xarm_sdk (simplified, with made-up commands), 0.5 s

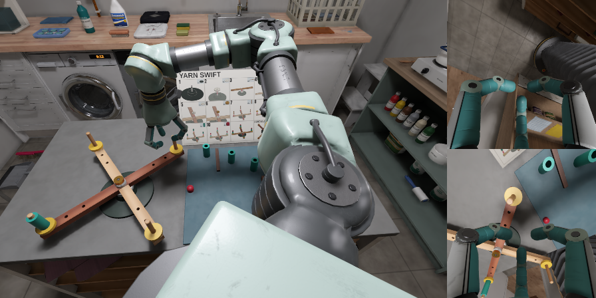R 447 -392 171, 0 0 -100, -88 47 0, 34, tips 0 -25 132, 21 13 132, -22 12 133. L 381 318 295, 0 0 -100, 3 -100 0, 22, tips 0 19 133, 17 -10 133, -16 -9 133. Base. Head -61 47. Camera 65 -70 635, 33 -59 -73, -87 -49 0
right.set_servo_cartesian([446.7, -391.7, 171.1, -179.9, 0.3, -118.2])
right.set_gripper_position(202)
right.move_thumb(0.0, -24.9, 132.2)
right.move_index(21.3, 12.7, 132.4)
right.move_middle(-21.5, 12.4, 132.7)
left.set_servo_cartesian([381.2, 318.3, 295.2, 179.9, 0.2, 1.5])
left.set_gripper_position(133)
left.move_thumb(0.0, 18.9, 132.8)
left.move_index(17.0, -9.6, 132.8)
left.move_middle(-16.4, -9.5, 132.9)
base.move(0.0, 0.0, 0.0)
head.move(-60.6, 47.0)

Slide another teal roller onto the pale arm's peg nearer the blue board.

right.set_servo_cartesian([393.3, -509.5, 114.6, -180.0, 0.0, -118.3])
right.move_thumb(0.0, -24.2, 132.2)
right.move_index(21.4, 12.9, 132.3)
right.move_middle(-21.4, 12.4, 132.8)
left.set_servo_cartesian([381.2, 317.9, 295.3, 180.0, 0.1, 1.5])
left.set_gripper_position(134)
left.move_thumb(0.0, 19.4, 133.1)
left.move_index(16.9, -9.5, 132.7)
left.move_middle(-16.3, -10.1, 133.2)
base.move(-0.2, -0.1, 0.0)
